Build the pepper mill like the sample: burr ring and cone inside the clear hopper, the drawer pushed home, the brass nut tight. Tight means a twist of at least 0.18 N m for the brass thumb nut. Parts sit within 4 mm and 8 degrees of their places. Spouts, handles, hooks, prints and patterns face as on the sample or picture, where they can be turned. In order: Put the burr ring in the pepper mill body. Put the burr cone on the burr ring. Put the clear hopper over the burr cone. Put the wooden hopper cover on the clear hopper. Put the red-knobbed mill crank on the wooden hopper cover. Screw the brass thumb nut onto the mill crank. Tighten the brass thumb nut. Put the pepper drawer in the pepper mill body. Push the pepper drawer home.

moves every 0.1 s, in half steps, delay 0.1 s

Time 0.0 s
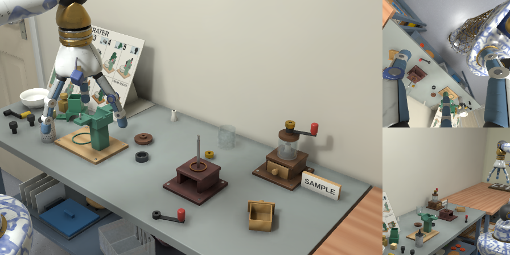C528 R447613474500600500406500535142t500418647i571541647m429541647e374574450

hold
B503498500
B511493500
B523486500
B533480500
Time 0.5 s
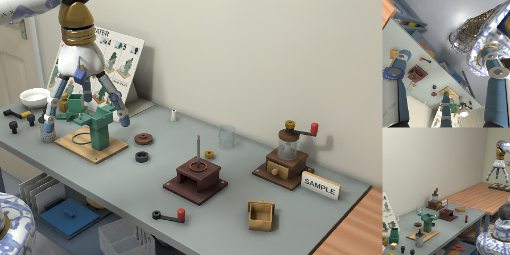C528 R450613476501600501406500535142t500418647i571541647m429541647e376574451

B539476500
B542474500
B542475500
B539477500
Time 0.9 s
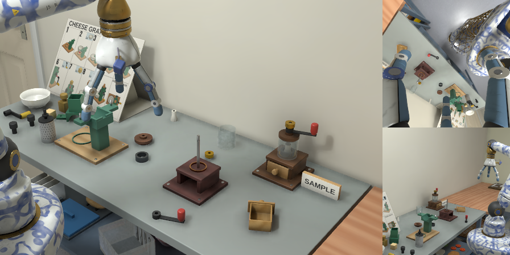C528 R466613488500600500406500535142t500418647i571541647m429541647e390574463

B533480500
B524485500
B512492500
hold
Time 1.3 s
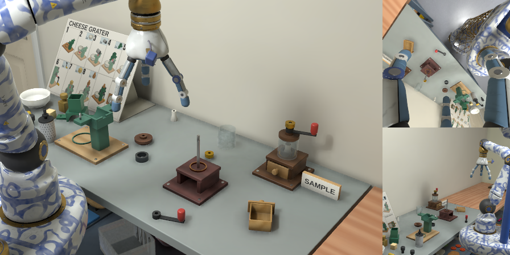C528 R478613497500600500406500535142t500418647i571541647m429541647e403574473

hold
hold
hold
hold
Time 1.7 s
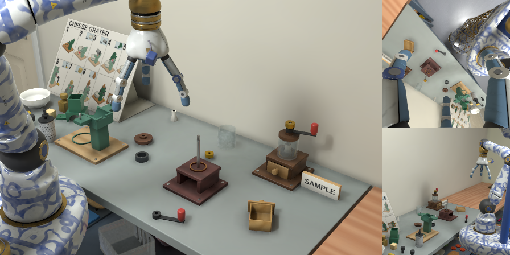C528 R478613497500600500406500535142t500418647i571541647m429541647e404574473

hold
hold
R501500503
R496506516t500506500i495497500m505497500
R494514535t500512500i490494500m510494500
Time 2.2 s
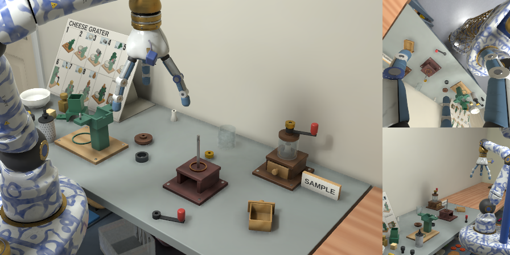C528 R478613497500600500406500535142t500418647i571541647m429541647e404574474

R490524555t500511500i490494500m510494500
R487532574t500509499i491495499m509495499
R484538586t500506500i491495500m509495500
R482542594t500505500i490495500m510495500
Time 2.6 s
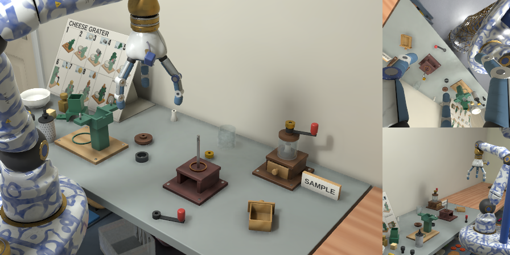C528 R476618508500600500406500535120t500431647i559534647m441534647e404573476

R483546597t500506500i490494500m510494500
R483548597t500507500i490494500m510494500
R484550595t500508500i490494500m510494500
R484550595t500508500i490494500m510494500
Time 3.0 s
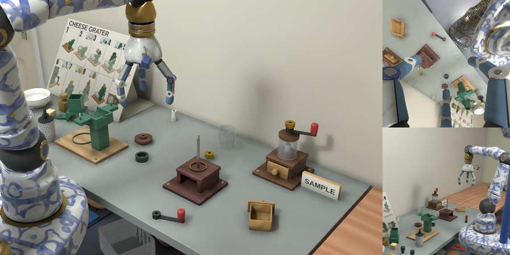C528 R472628529500600500406500535096t500439647i547527647m453527647e406570484

R485552593t500508500i490494500m510494500
R483556592t500508500i495497500m505497500
R485558589t500508500i495497500m505497500
R485562589t500511500i496498500m504498500
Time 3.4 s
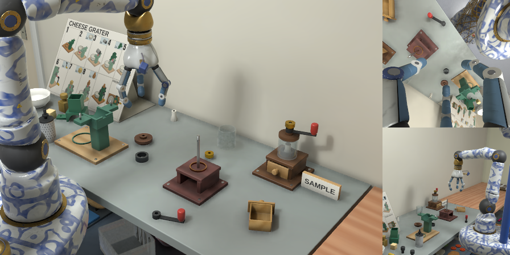C528 R469639549500600499406500535073t500450647i536521647m464521647e408568497

R487566585t500503500i495497499m505497499
R487568583t500514497i480489494m520489494
R487572579t500504500i499500500m501500500
R488576577t500509498i494496498m506496498
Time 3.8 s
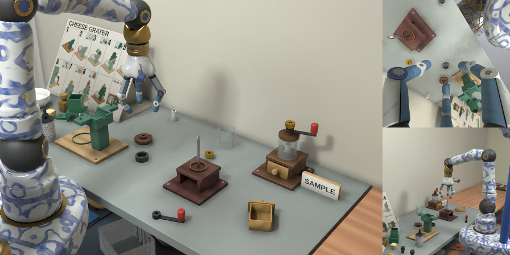C528 R465653567500600499406500535053t500460646i527516645m473516645e409568515

R490580569502500496500t500498501i509505502m491505502
R491586563t500498501
R491592554
R494596544
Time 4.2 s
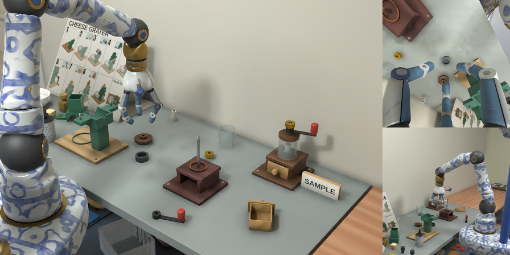C528 R463670582500600499406501535053t500464646i529517646m471517646e410572534

R498590530e506532568
R500578518e508530555
R501558507e508522538
R501540503
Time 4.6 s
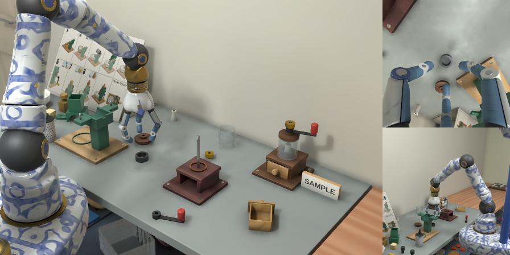C528 R462690590500600499406500535057t500463647i532518646m468518646e411579549

R500520500
hold
hold
hold
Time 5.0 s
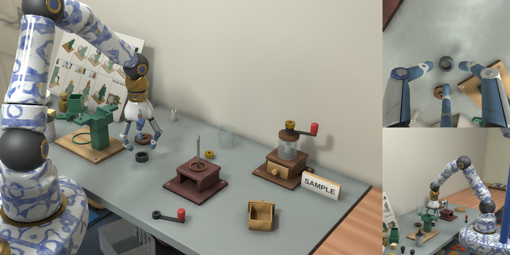C528 R462695590500600500406500535057t500463647i532518646m468518646e412581552

hold
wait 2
R500512500
R500524500500502500500
R498534499
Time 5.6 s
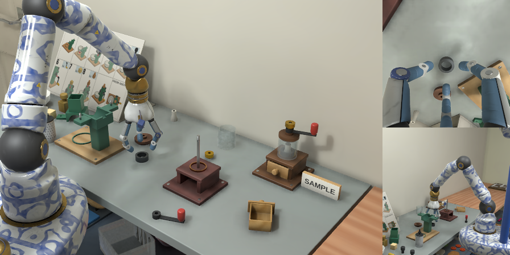C528 R462697590500600500406500535057t500463647i532518646m468518646e413581553

R498538499t500503500i498499500m502499500
R500534500t500505500i496498500m504498500
R500524500t500505500
R500512500t500505500i496498500m504498500
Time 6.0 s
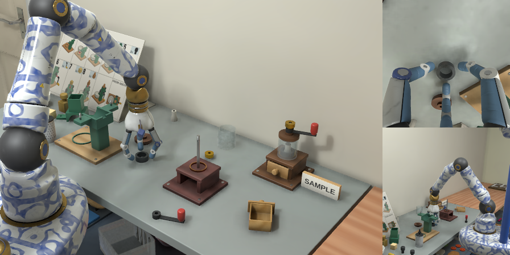C528 R461704590500600500407500536051t500466647i529517646m471517646e415584557

Rt500505500i496498500m504498500
Rt500505500i496498500m504498500
Rt500505500i497498500m504498500
Rt500505500i497498500m504498500
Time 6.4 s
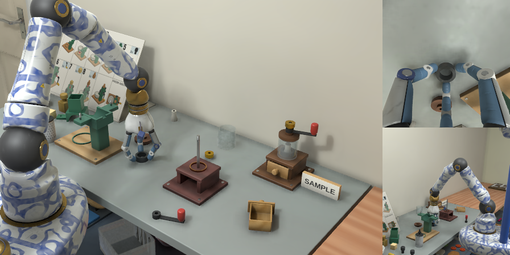C528 R461705590500600500407500536041t500473647i525515646m475515646e415585557

Rt500501500i497498500m499500500
Rt500499500i496498500
Rt500504499i497498499m504496499
Rt500511496i492495496m511493496
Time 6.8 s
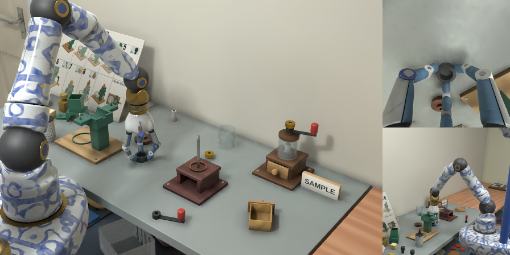C528 R461705590500600500407500536038t500473647i522513647m475515647e415585557

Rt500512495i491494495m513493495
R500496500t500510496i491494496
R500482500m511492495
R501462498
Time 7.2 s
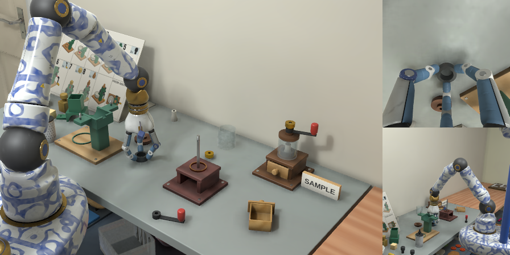C528 R461705590500600500407500536035t500476646i522513646m477514646e415584557

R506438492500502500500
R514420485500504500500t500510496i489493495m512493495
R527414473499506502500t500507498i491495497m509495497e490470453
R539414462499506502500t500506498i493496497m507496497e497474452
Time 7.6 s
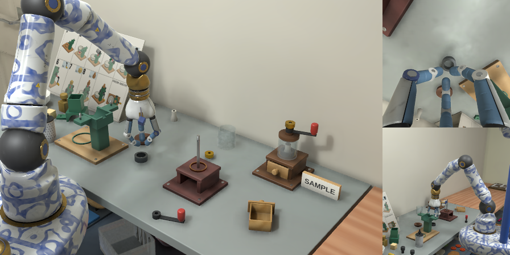C528 R464690588501600501407500538013t500485643i513507642m487507642e413579550

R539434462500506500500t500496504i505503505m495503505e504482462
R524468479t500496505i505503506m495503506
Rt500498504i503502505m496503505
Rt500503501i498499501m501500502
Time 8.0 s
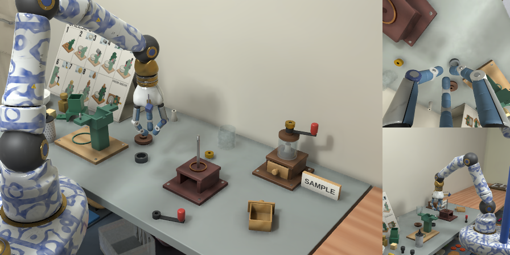C528 R470679581500600501409500541017t500484646i515508646m486508646e413575542

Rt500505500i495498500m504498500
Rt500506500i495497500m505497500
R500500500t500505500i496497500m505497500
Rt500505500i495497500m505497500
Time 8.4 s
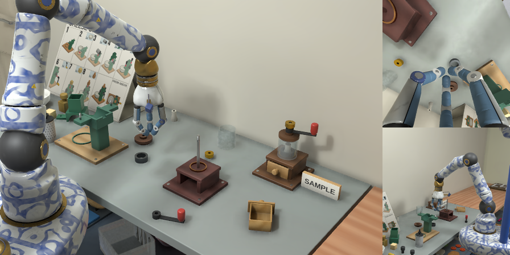C528 R470679582500600501409500541007t500490647i510506647m489506647e413575542

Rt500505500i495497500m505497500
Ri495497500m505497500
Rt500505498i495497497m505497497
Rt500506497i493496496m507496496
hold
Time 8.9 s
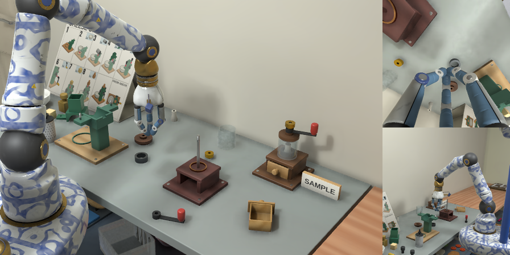C528 R470679582500600501409500541000t500493648i507504648m493504648e413575542

Rt500506497
hold
R496502503t500505498i494496497m505497497
R488508510500502500500t500494500i504502499m496502499
R478518518500504500500t500478500i518510500m482510500
R469532527500506500500t500474500i525514500m476514500
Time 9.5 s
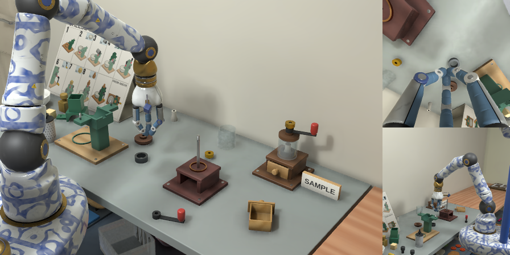C528 R468681583500600501409500542003t500490647i508505647m491505647e412575543

R466546528502508501500t500477499i521512500m479512500
R470554523502510501500
R481554515500508500500
R492542507500504500500
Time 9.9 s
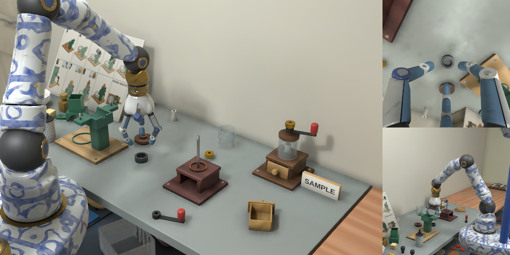C528 R462691588500600501412500547056t500464647i531518647m469518647e411578548

R497528501
R499512497
R501504498500502500500
hold
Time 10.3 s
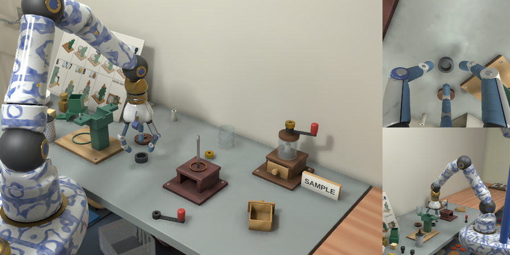C528 R461696589500600501412500548058t500463647i532519647m468519647e412580552

hold
R500498500
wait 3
R500512500
R500524500
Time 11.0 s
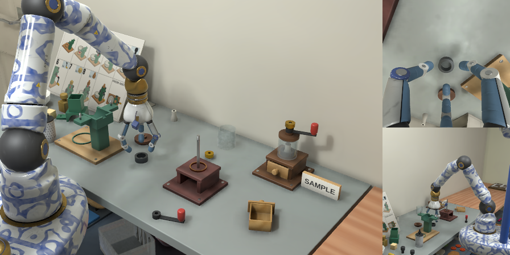C528 R461696589500600501413500549058t500463647i532519647m468519647e412580552

R499532502
R499536502t500503500i497498500m502498500e506516523
R500532500t500505500i495497500m504497500e505516521
R500524500t500505500m504497500e505510512
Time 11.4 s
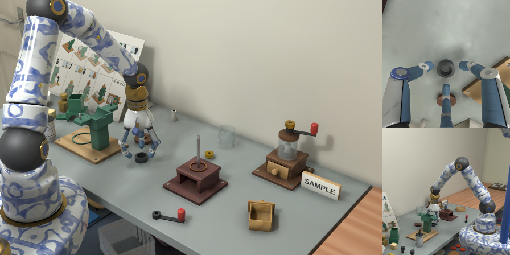C528 R461702589500600501413500549057t500463647i532518647m468519647e414583556

Rt500505500i495497500m505498500e504504504
Rt500505500i495497500m505498500
R498500499t500505500i495497500m505498500
Rt500505500i495497500m504497500
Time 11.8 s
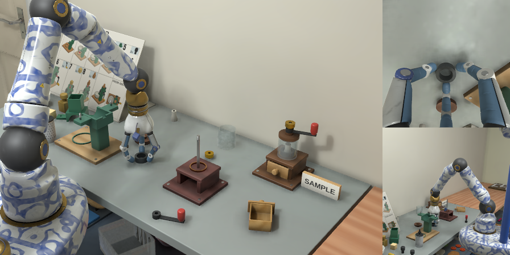C528 R461706589500600501413500549044t500470647i525515647m473516647e415585558

Rt500505500i495497500m504497500
Rt500502499i496498498m503498499
Rt500507497i490494495m510494496
Rt500512495i484491492m516491492
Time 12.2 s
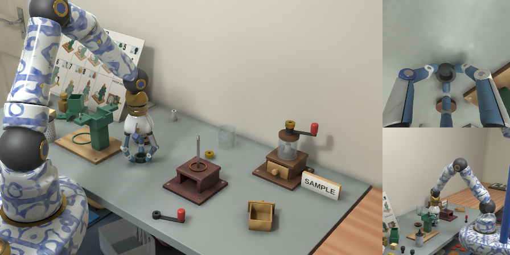C528 R461706589500600501413500549038t500473647i522513647m476514647e415585558

Rt500509497i488493495m512493495
Rt500509497i489494495
R502496501
R502480501
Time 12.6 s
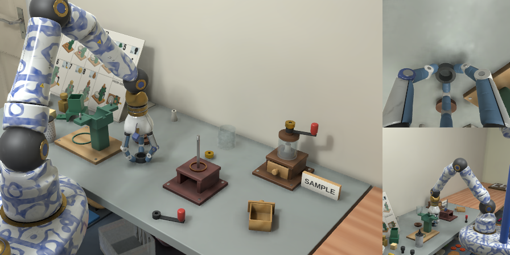C528 R461706589500600501413500549036t500474646i522512646m477514646e415585558

R500462500
R504438496
R514420489t500510496i488494495m512492495
R526410479t500511496i487493494m514491494
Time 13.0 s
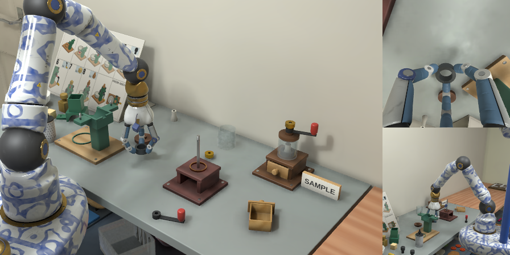C528 R462696589500600501413500549036t500474646i521512646m477514646e413581553

R540408469t500513495i485492493m515490493e496472449
R554414460500500500500i484491493m516490493e504480457
R561422454
R567432451
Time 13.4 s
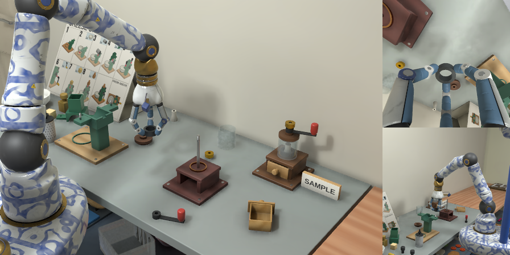C528 R471677581500600501413499549035t500474646i521512646m477514646e412575542

R572442446
R576450442
R580456439
R580466439
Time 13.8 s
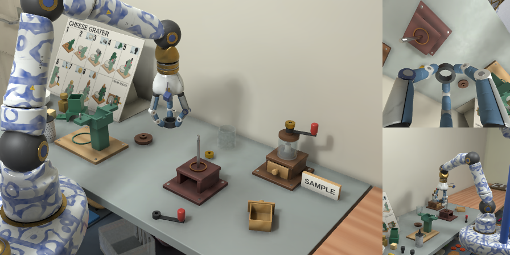C528 R487665569500600501413499549035t500474646i521512646m477514646e417574537

R577476440e539514515
R565490450
R550504462
R529526479
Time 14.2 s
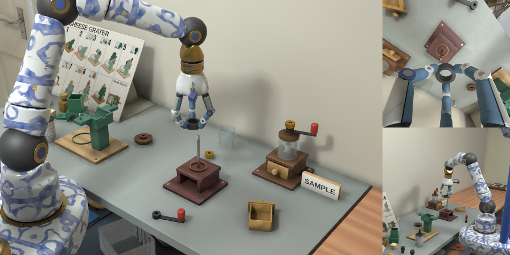C528 R502661557500600501413499549035t500474646i521512646m476514646e425576539

R512546490
R504566497
R500578500
R500582500
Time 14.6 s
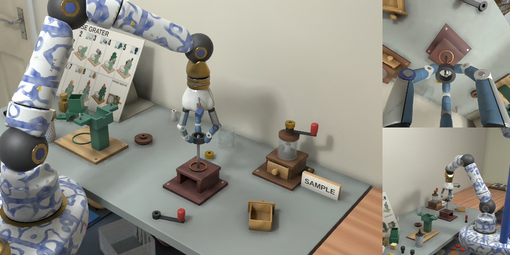C528 R505672555500600501413499549035t500474646i521512646m476514646e430579542

R498576499e521524526
R498556499
R498538499
R501520498
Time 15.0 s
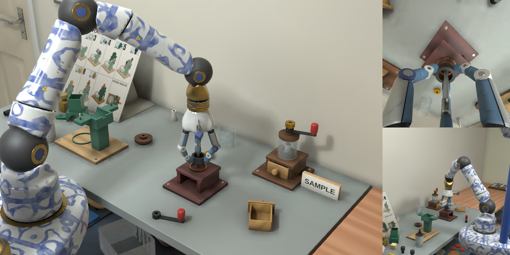C528 R505687556500600501413499549035t500474646i521512646m476514646e435584547

R500504500
hold
hold
hold
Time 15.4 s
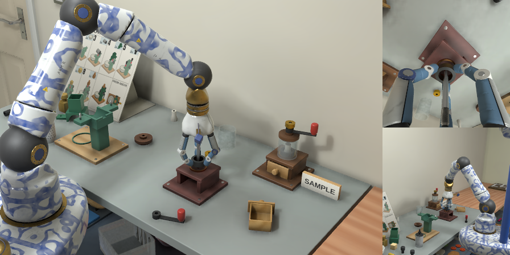C528 R505688556500600501413500549035t500474646i521512646m476514646e435584547

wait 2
R501500498i486492493m516489492
R499504497
R499508497501500498500
R498508499
R498508499
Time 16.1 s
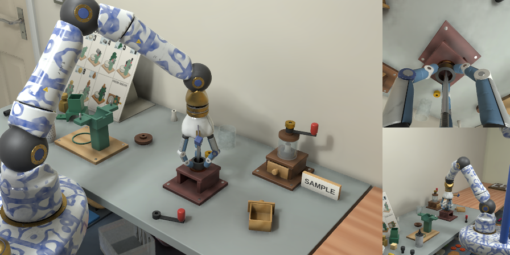C528 R505689555501600502413500549035t500474646i521512646m476513646e436584547

R500508500
R500508500
R500508500
R500508500
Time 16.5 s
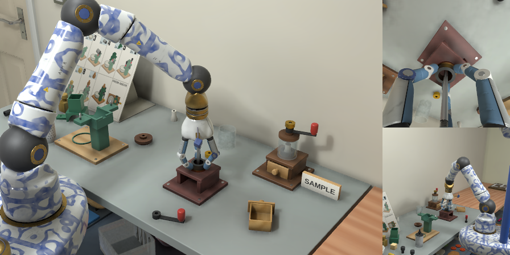C528 R504691555501600502413500549035t500474646i521512646m476513646e436585547

R500498500
hold
hold
R500500500
Ri487492495m517490493
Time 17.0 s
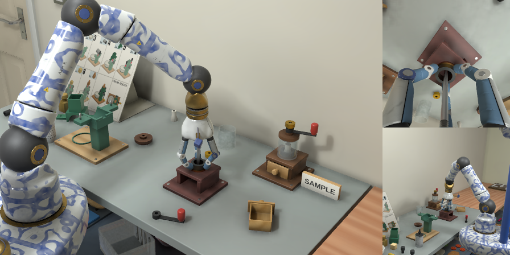C528 R504691555501600502413500549035t500474646i521512646m476513646e436585547

hold
hold
R499502502
R499504502t499514494
R499506502
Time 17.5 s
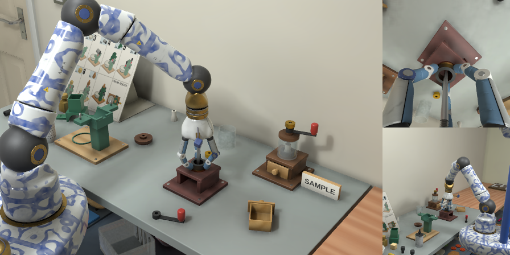C528 R504691555501600502413500549035t500474646i521512646m477513646e436585547

R500508500
R500500500
hold
hold
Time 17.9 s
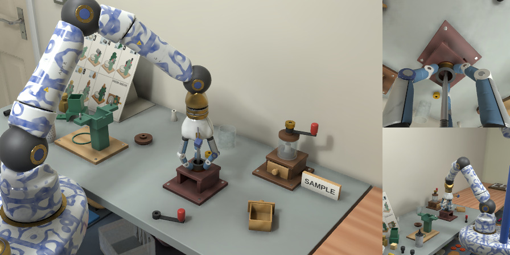C528 R504691555501600502413500549035t500474646i521512646m476514646e436585547

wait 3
Rt499518492i481489491m522486488
R499504502t499526487i471484483m531481480
R500508500i471483482m532480479
R500512500t499526486i471484482
R500514500m532480479
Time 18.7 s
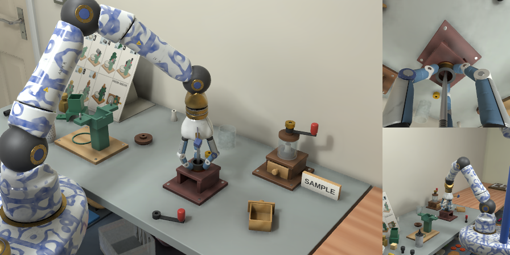C528 R504691555501600502413500549034t500475646i520511645m477514646e436585547

R502516501i472485484
R502518501
R502500501500500500500t500525488i471483482m532482480
hold
